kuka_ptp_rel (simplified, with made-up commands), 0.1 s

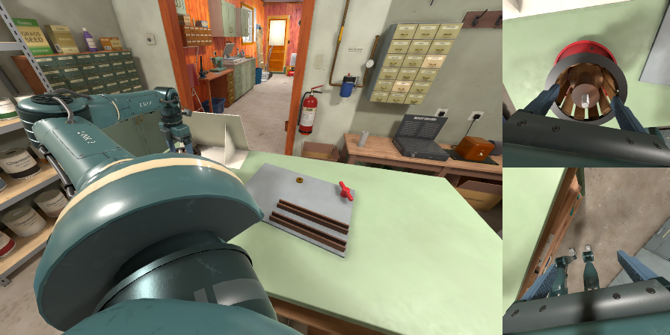R joints 131 42 -125 120 -66 72 -115, 379 -173 1078, 0 0 -100, 0 -100 0, 110. L joints 72 121 -84 75 -78 83 -18, 107 732 1028, 1 0 -100, 47 -88 0, 95. Torso joints 445. Base. Head 63 35. Camera 70 76 1389, 37 73 -58, 89 -46 0

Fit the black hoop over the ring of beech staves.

R: PTP_REL {A1 -0.14, A2 0.00, A3 -0.05, A4 -0.22, A5 -0.01, A6 0.00, A7 -0.21}
L: PTP_REL {A1 -0.04, A2 0.00, A3 -0.13, A4 0.21, A5 -0.03, A6 -0.16, A7 0.17}
L: GRIP(99.8)
